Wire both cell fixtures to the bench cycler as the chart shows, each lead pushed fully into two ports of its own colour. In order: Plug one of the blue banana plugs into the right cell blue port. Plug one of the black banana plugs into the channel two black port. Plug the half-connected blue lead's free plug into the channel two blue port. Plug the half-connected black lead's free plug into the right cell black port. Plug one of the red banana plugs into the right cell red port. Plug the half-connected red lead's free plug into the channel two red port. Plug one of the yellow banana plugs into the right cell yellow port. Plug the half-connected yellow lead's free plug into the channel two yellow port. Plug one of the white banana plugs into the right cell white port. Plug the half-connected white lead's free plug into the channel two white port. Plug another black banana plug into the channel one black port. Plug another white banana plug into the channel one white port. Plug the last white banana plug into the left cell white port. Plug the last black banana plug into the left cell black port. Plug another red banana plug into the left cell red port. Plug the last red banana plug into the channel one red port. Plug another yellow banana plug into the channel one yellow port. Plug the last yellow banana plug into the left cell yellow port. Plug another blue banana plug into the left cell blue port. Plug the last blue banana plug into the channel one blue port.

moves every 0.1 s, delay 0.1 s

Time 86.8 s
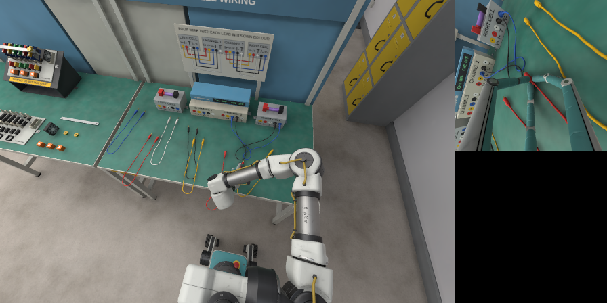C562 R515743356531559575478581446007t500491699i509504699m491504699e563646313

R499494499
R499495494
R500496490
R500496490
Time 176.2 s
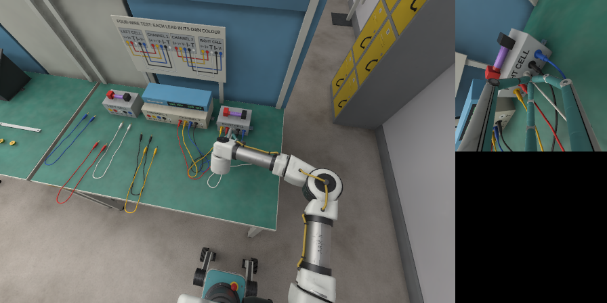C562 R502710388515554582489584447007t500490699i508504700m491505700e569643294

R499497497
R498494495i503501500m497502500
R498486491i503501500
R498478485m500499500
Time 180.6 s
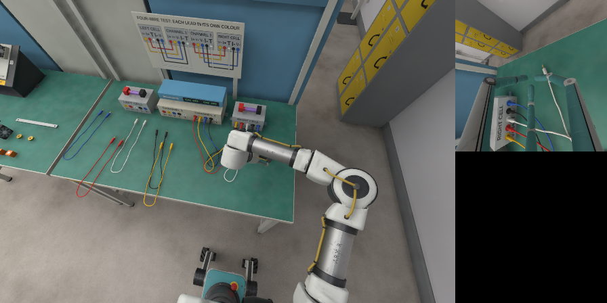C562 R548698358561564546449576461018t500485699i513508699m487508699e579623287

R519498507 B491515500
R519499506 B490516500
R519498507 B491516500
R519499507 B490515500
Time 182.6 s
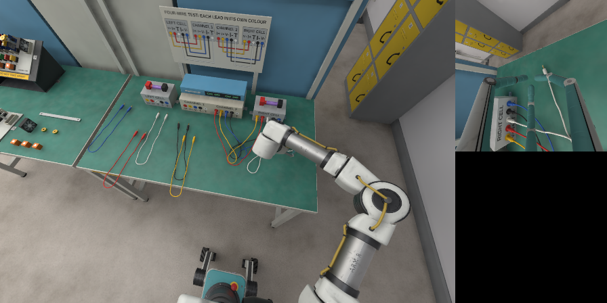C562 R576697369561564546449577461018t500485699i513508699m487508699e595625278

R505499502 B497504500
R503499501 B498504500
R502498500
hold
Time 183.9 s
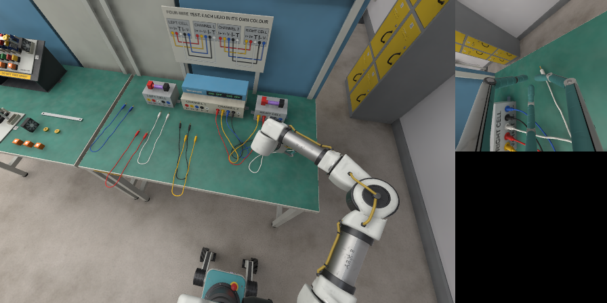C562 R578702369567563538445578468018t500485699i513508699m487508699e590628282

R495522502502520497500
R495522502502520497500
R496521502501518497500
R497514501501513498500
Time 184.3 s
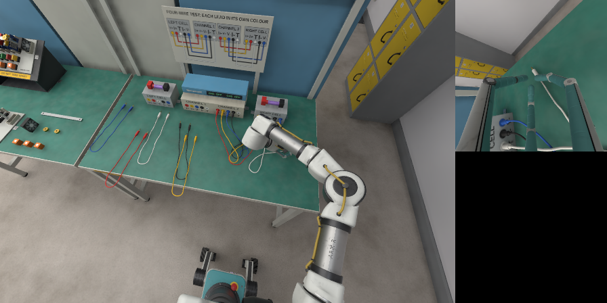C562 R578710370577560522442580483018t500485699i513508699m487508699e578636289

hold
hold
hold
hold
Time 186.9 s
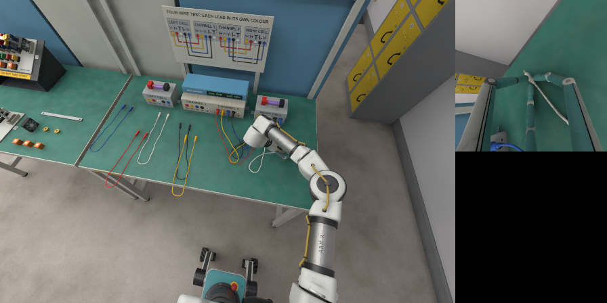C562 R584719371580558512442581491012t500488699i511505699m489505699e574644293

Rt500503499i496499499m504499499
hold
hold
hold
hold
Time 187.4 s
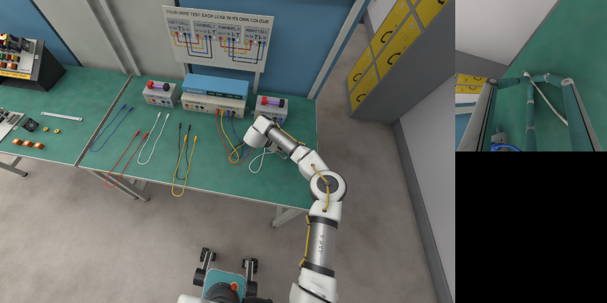C562 R584719370580558512442581491006t500490699i509503699m491503699e574645292

Rm503500499
hold
R499498499
R499497499
R499496499
R499494499
R499492499
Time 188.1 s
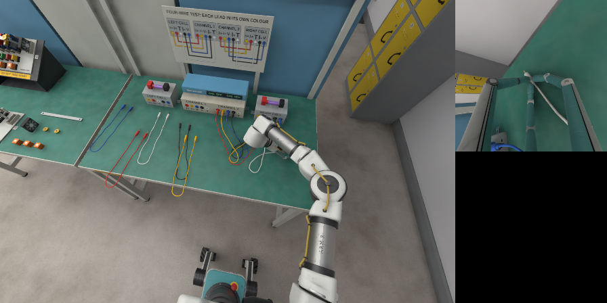C562 R584719370580559512442581491006t500491699i509504699m492504699e574644292

R499489499
R499484499
R499480499
R499483499
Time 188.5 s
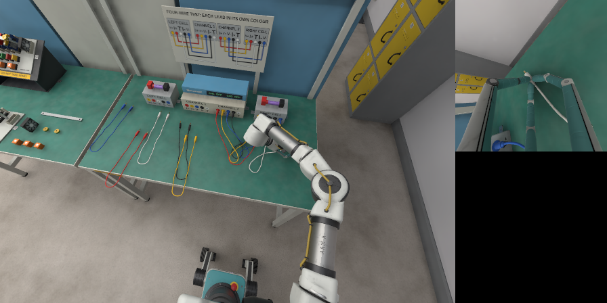C562 R584716370580559512442581491006t500491699i509504699m492504699e574643292

hold
R499497499500500500500
hold
hold
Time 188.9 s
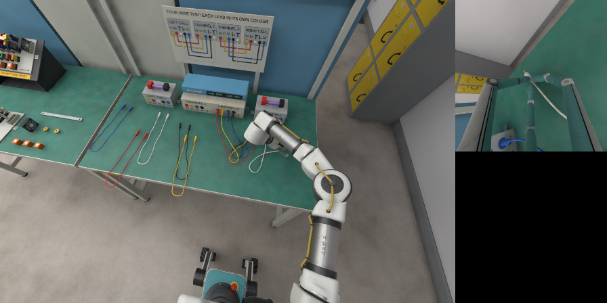C562 R584712370580559512442581491006t500491699i509504699m492504699e575640291

R504488500
R508478502500499500500
R507474503500495500500
R500478503500489500500
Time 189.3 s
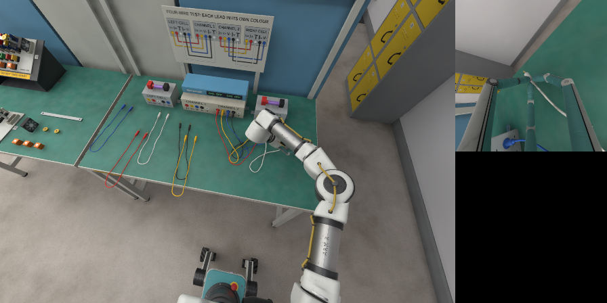C562 R585710371580559513442581491006t500491699i509504699m492504699e576639291

R489488505500483500500
R482494506500479500500
R477498507500477500500
R475499507500476500500
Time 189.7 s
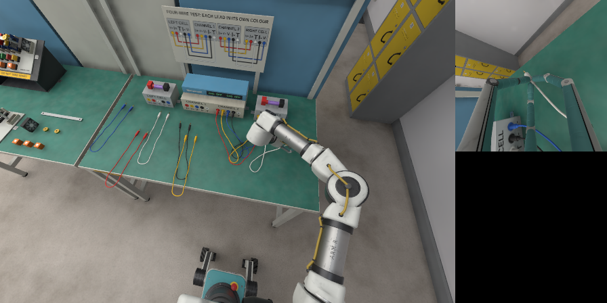C562 R582705374576559528445581479006t500491699i509504699m492504699e581634288

R474499507500476500500e512491492
R474499507500476500500
R473498508500477500500
R472497509500476500500
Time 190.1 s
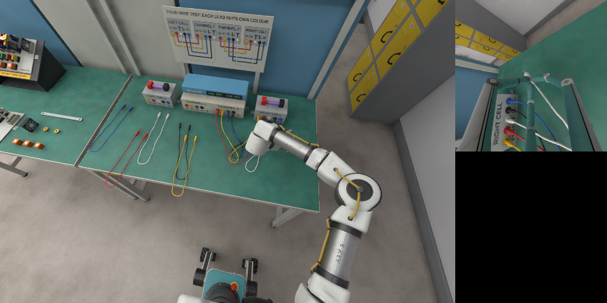C562 R574705378567559546452581466006t500491699i509504699m492504699e585630285

R471497510500476501500
R470496510500476501500
R470496510500476501500
R470496510500476500500
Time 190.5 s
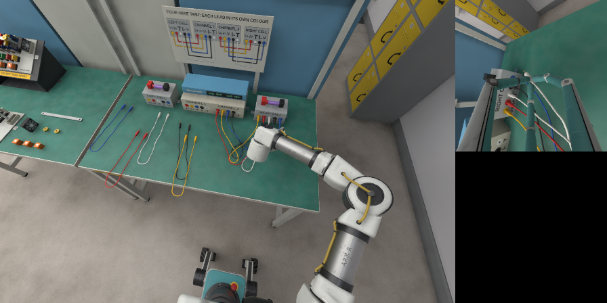C562 R562704383549559564464581453006t500491699i509504699m492504699e590629282

R469496511500476500500e510498493
R466496513501477500500
R458497516501482500500
R451498518502488500500
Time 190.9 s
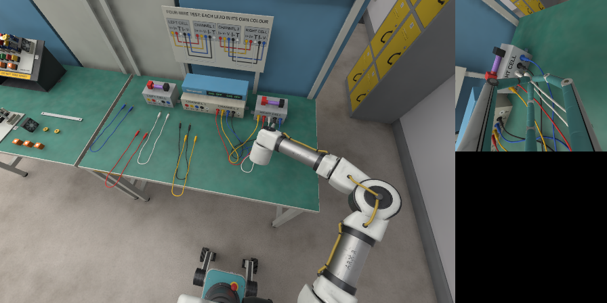C562 R550703388530559575479581445006t500491699i509504699m492504699e593627280

R444499521502492500500e465507522
R440499522502494499500
R439498523502494499500
R439499522502494499500
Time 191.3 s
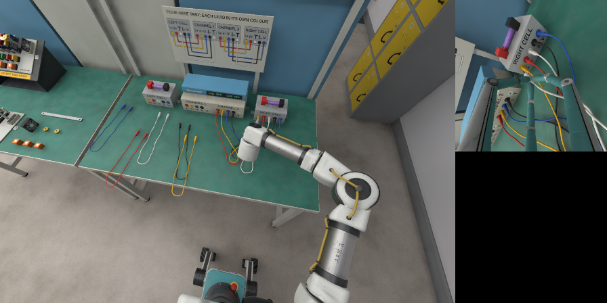C562 R534703394523557579484582445006t500491699i509504699m492504699e583629286

R441500522503494500500
R444500522503494500500e457511516
R458506520e464513513
R474510519
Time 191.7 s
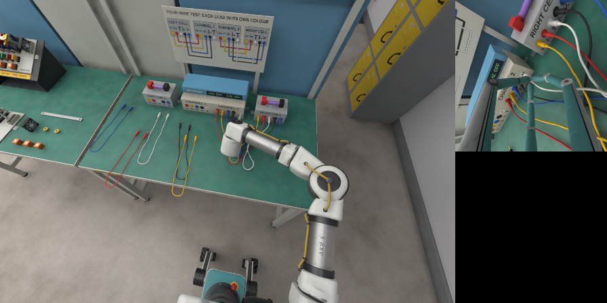C562 R514703402518556581488583446006t500491699i509504699m492504699e568633292

R490516517501499500500
R498518516
R501513510
hold
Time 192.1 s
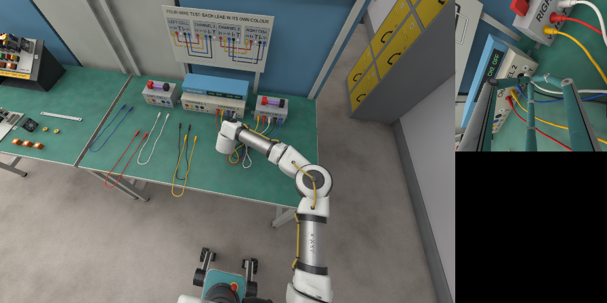C562 R508708409516555582489584446006t500491699i509504699m492504699e561637294

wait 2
R499499499
hold
R501499500500502500500
R503499500500504500500
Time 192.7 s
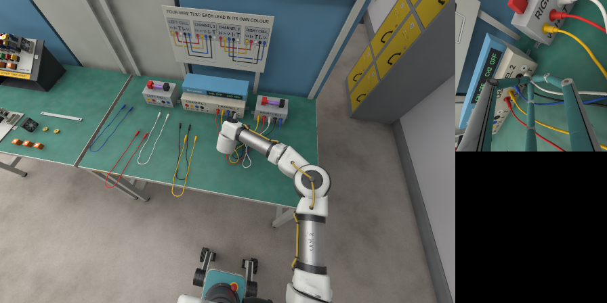C562 R508710410516555582489584446006t500491699i509504699m492504699e560639295

R504499502500504500500
R502499503
R501499505500501499500
R501499506
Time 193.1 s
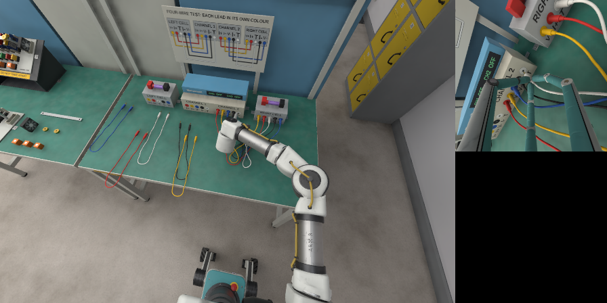C562 R509710410519555582487584447006t500491699i509504699m492504699e559639295

R500499505
hold
hold
hold
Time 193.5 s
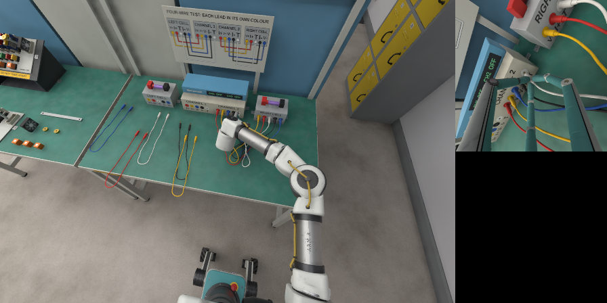C562 R510710412520555581488584447006t500491699i509504699m492504699e558640295

R500498503500499500500t500505498i491496497m508496497
R502497506500497500500t500512496i483491493m516491493
R503497508501496500500t500517493i475487488m524487488
R504497509501496500500t500510496i480489491m520489491
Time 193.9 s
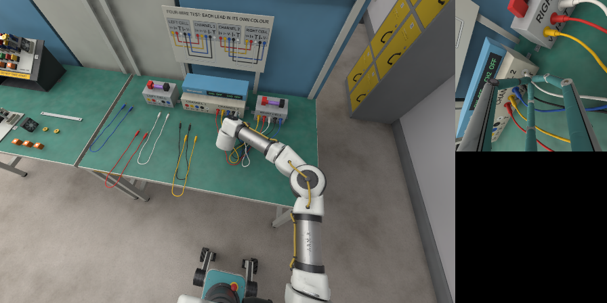C562 R510710413519555582488584446003t500495697i508504699m493504698e558640296

R504498510t500506498i482491492m518490492
R504497510t500506498i482490492
R504498510t500507498i481489491m519489491
R504498511t500507497i479487490m521487490
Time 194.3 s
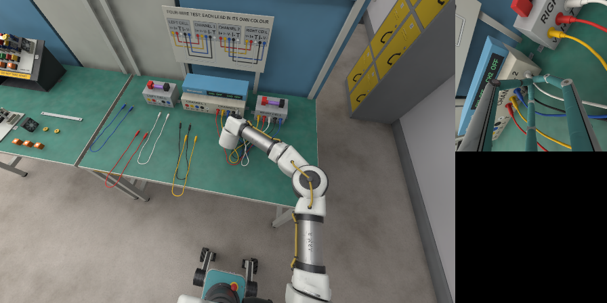C562 R510709415516555582490584446000t500499695i508504699m493505698e560641296

hold
hold
Rt500508497i477486489m522486489
Rt500509497m524485489
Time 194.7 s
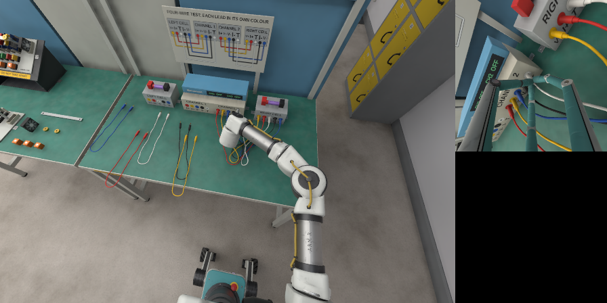C562 R511709417515555582490584446000t500500695i508506699m493506699e559642296

Ri476485488m524484488
hold
R502498503
R501499500
R500500497
R499500495
R499500496
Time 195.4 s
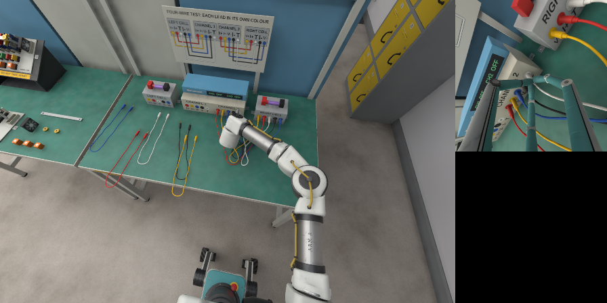C562 R511709416515555582490584446000t500499695i508505699m493505699e560641296

hold
hold
R499499497t500512495m524487488
R499498496t500506498i482491492m517491492
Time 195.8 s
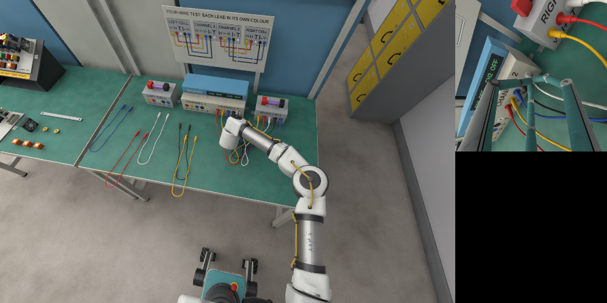C562 R511710415516554583490584447000t500498696i508503699m493503699e560641295

R498496495t500495501i495499497m504498497
R499492495t500487503i506506501m494506501
R497485490t500487504i507506502m493506502
R496477483
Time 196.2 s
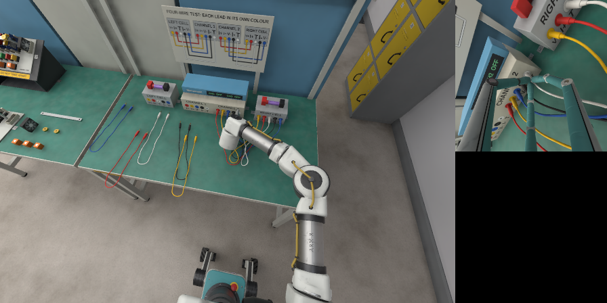C562 R511708414516554583490584447008t500489698i509505698m491505698e560640295

R498475472499499500500t500498501e515479493
R500478461499498500500e524476489
R502483451498497500500e530475486
R504486445498497500500e532478485
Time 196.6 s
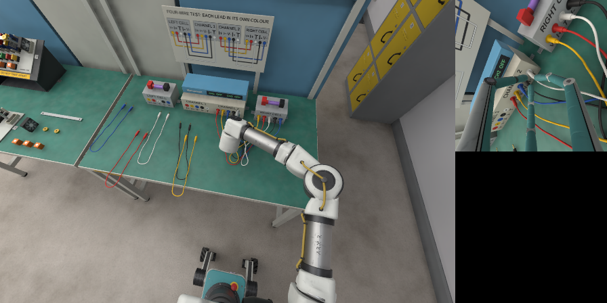C562 R510701405514555583491584446018t500485700i513507700m487507700e566634293

R505488442498497500500e533479483
R505489441498497500500e530482483
R504488441497497500500e529482482
R504488441497497500500e528485482
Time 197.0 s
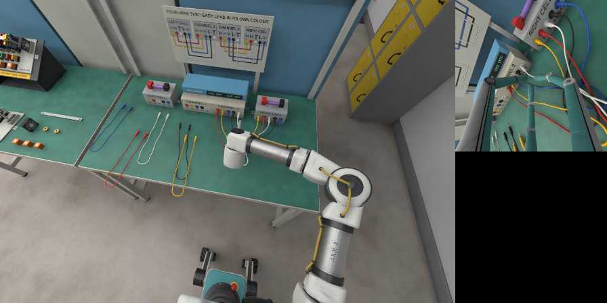C562 R512698386511556582493583445018t500485700i513507700m487507700e577626287

R504489441497497500500e527484481
R504490444498497500500e525487482
R502492460e518490487
R501496479499499500500e510496493
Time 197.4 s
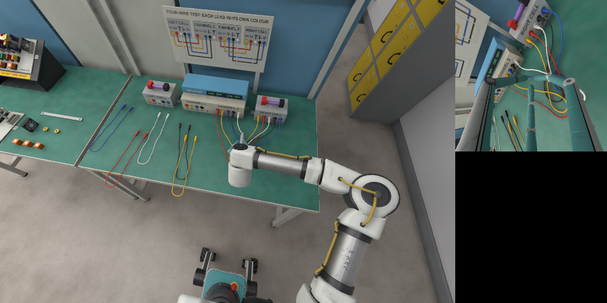C562 R513694368507558581494582442018t500485700i513507700m487507700e586619281

hold
hold
hold
hold
hold
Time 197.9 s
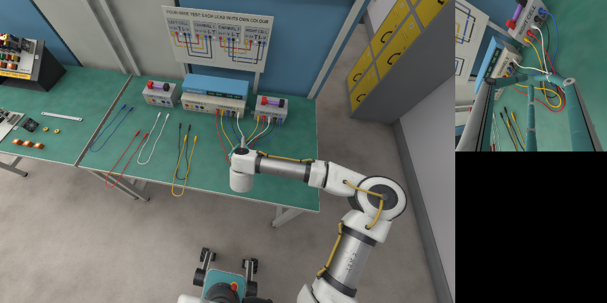C562 R514694363507559581495581442018t500485700i513507700m487507700e588618279

B501503500
B502510500
B505522500
B508534499
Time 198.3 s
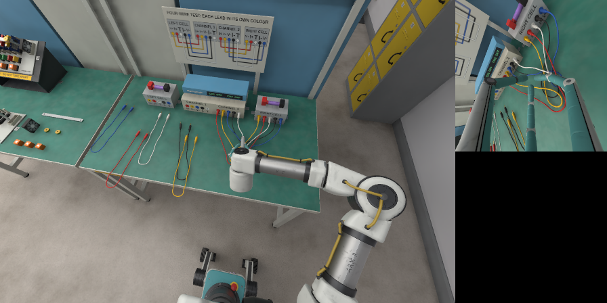C562 R512694364506559581494581442018t500485700i513507700m487507700e586618280

B510545499
B512554499
R496498499500500499500 B514560499
B515564499
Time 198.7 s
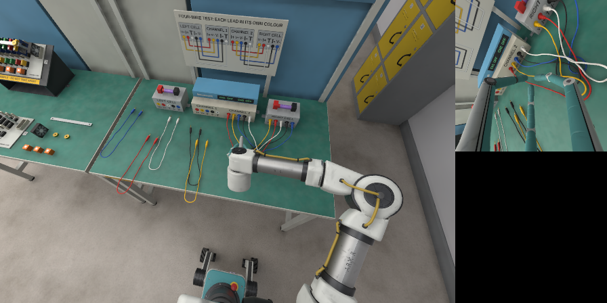C562 R511694364506559581495581442018t500485700i513507700m487507700e586618280

B515566500
B515567500
R501499499 B515565499
B514562499
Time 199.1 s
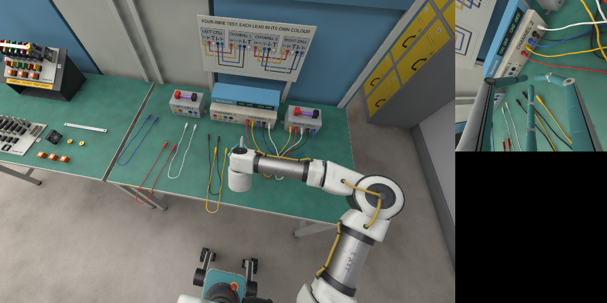C562 R513694363507559581495581441018t500485700i513507700m487507700e589618279

B513555499
B511547500
B509537500
B506527500
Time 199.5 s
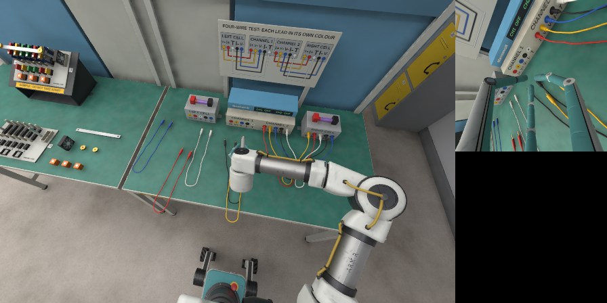C562 R515694363507559581496581441018t500485700i513507700m487507700e592618278

B503515500
hold
hold
hold
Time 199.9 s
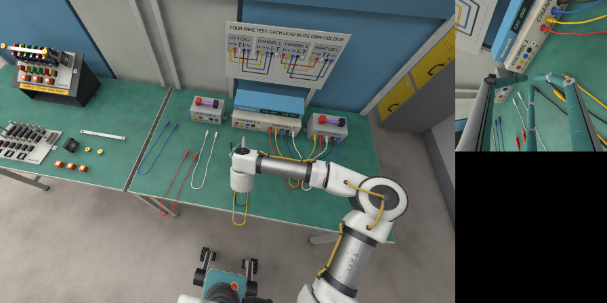C562 R516694363507559581495581442018t500485700i513507700m487507700e591618279

hold
hold
hold
hold
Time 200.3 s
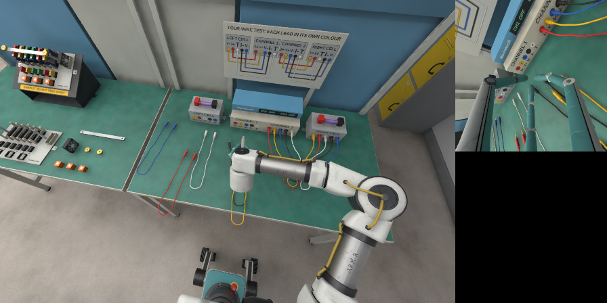C562 R514694363507559581495581442018t500485700i513507700m487507700e588618279

hold
hold
hold
R499512499
R499524498
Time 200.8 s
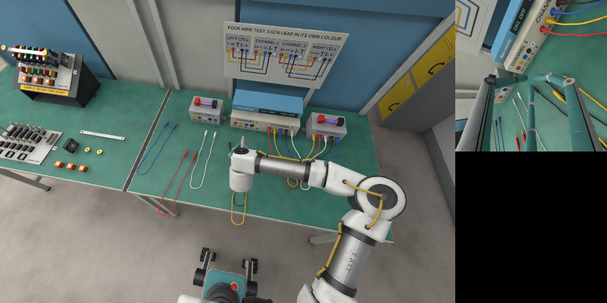C562 R514694363507559581495581442018t500485700i513507700m487507700e588618279

R499536498
R498537498e497520510
R498537498e496521510
R498535498e497520509
